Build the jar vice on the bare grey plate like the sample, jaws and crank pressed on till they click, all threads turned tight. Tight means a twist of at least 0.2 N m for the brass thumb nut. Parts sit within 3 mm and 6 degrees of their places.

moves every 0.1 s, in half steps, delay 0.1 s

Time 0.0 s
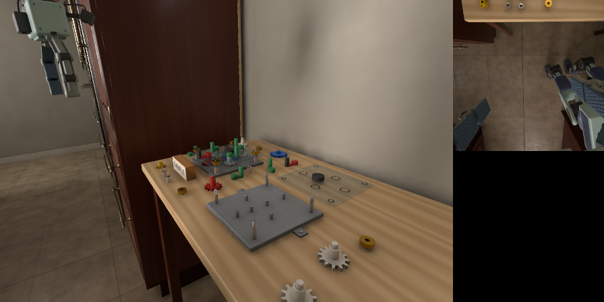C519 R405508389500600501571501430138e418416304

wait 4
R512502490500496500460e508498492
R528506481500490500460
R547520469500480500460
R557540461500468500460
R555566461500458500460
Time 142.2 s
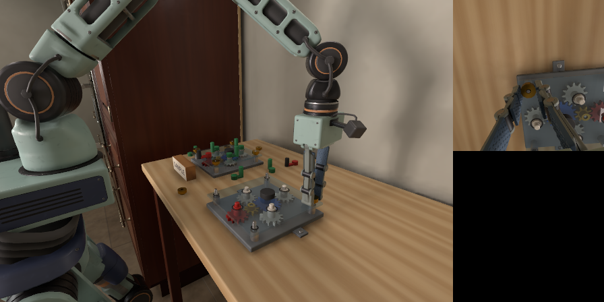C519 R548566370500600501418501443026e478444382

R500498502500614500500
R500498502500612500500
R500500500500466500500
hold
hold
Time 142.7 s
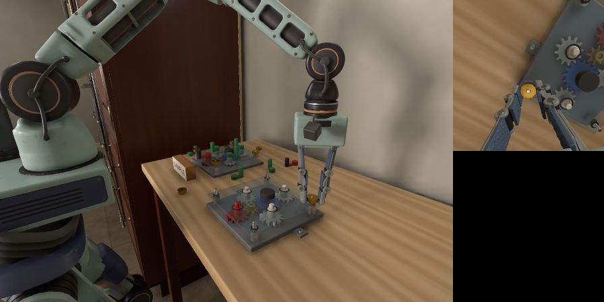C519 R548566370501600501400501508026e478446388

hold
hold
R500498498500508500500
R500498498500516500500
R500498498500520500500
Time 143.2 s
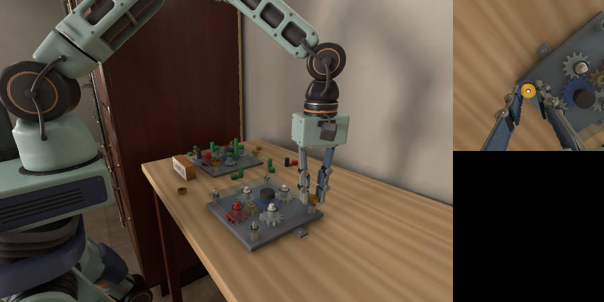C519 R548566370501600501400501492025e478446387

R500498498500518500500
R500498498500512500500
hold
hold
R500498500500502500512
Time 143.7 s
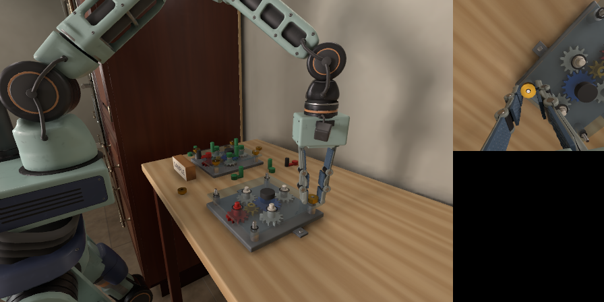C519 R548566370500600501400500503025e478446387

hold
hold
hold
hold
hold
R498484500500498500517
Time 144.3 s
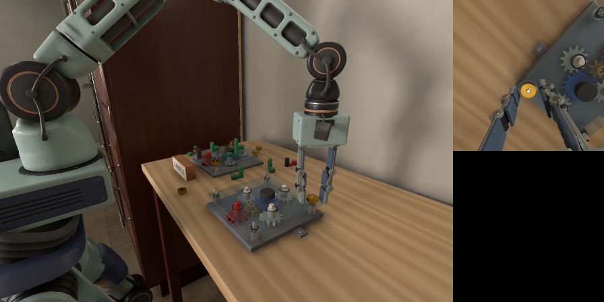C519 R548566370500600501400500504037e478446387

R494468502500492500500
R470460511500478500500
R441466525498462502500
R413478538498440502500
R393492544498420504500
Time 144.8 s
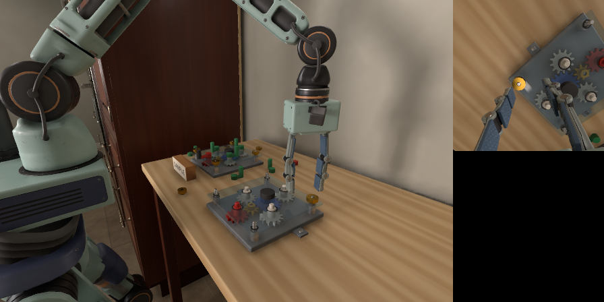C519 R541559372500600501401500488054e471439387

R389498543498410506500
R393500544498406506500
R397500542500404506500
R399500542500404508500
R403500540500408510500
